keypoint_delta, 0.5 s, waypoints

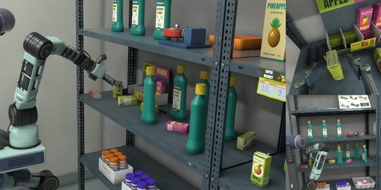R -132 454 1937, 67 59 45, 56 0 -83, 76. Base. Camera 532, 1 25 97, 100 -3 0

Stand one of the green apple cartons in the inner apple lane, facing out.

R552501457379485536448495619
